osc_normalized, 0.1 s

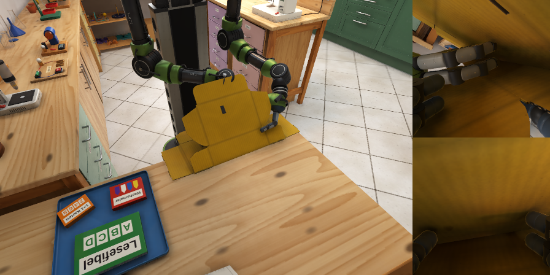R 466 -22 802, 71 5 -70, 0 100 8, 85, tips 0 -52 146, 12 50 147, -12 50 147. L 459 87 852, 23 -93 -30, 85 34 -40, 70, tips 0 44 146, 12 -43 147, -12 -43 147. Base. Camera 1006 -332 1407, -68 26 -69, 40 92 -5

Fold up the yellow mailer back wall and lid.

[0.000, 0.000, 0.000, 0.000, 0.000, 0.000, -0.33, 0.000, 0.000, 0.000, 0.000, 0.000, 0.000, 0.000, 0.000, 0.000, 0.000, -0.002, -0.002, 0.000, 0.000, 0.000, -0.11, 0.000, 0.000, 0.000, 0.000, 0.000, 0.000, 0.000, 0.000, 0.000, 0.000, 0.000, 0.000]
